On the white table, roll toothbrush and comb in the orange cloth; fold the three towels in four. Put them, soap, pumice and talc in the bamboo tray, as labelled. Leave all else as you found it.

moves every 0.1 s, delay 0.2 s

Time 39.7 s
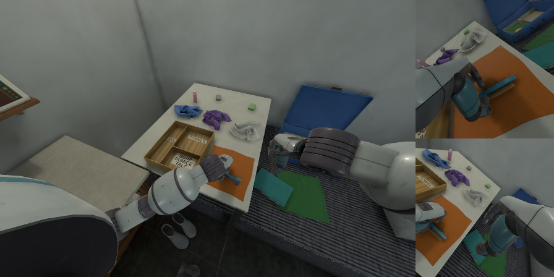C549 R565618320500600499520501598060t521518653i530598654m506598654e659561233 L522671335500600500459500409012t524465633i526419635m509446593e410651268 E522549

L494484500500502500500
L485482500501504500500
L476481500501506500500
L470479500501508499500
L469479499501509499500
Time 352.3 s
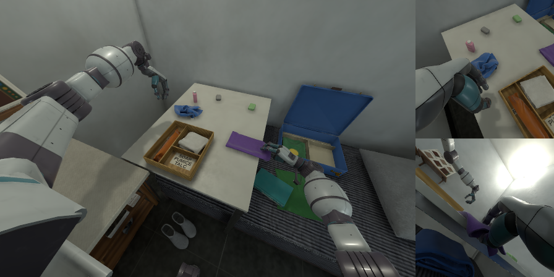C549 R587674373436548560453414519008t522544653i530578654m506566655e610634239 L429619437508585448451458424022t521464653i530421654m506421654e388566337 E522549

Rt500507499
R501500500t500506499m501497498
Rt501513495i499493498m501493496
Rt502524491i499486496m501489494
Rt503531487i499482494m501486493
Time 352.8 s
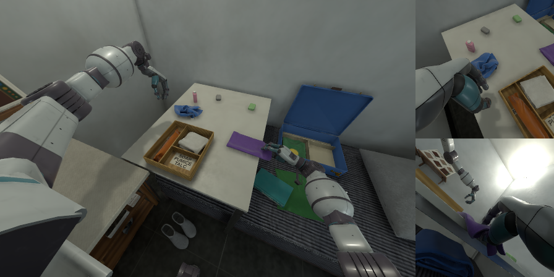C549 R588673373436548560453414519003t522548654i530578654m506565656e611634238 L429619437508585448451458424022t521464653i530421654m506421654e388566336 E522549

hold
hold
hold
R499490500499500498500e509496494
R499480501498500496500e516493489
R499474501498500495500e517492488
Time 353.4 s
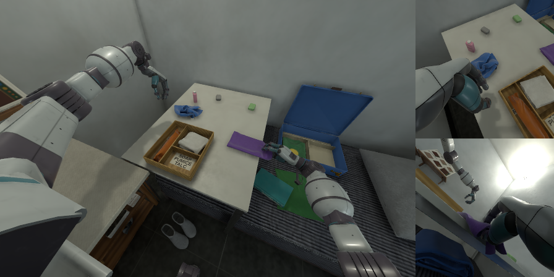C549 R588673373436548560453414519000t522551653i529574653m504564656e611634238 L429619437508585448451458424022t521464653i530421654m506421654e388566336 E522549

R498476500498500495500e516493489
R496474501498500495500e517491490
R493472503497501494500
R489469504496501492500
R487467504496501491500
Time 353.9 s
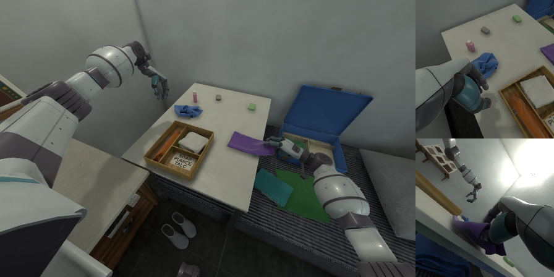C549 R586660374441557558445420523000t523551653i529574653m504564656e619630232 L429619437508585448451458424022t521464653i530421654m506421654e388566336 E522549

R487466504496501491500
R486467505496501490500e524474501
R484468505496502490500e525471503
R482467506495503491500e524470505
R479470505495505492500e522469507
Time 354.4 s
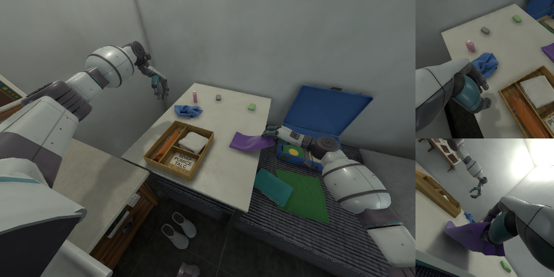C549 R579642376456571554432434531000t523551653i529574653m504564656e633617231 L429619437508585448451458424022t521464653i530421654m506421654e388566337 E522549

R478470506495506491500
R476471506495507491500
R474472507494508492500
R472473507494508492500
R471472507495509492500
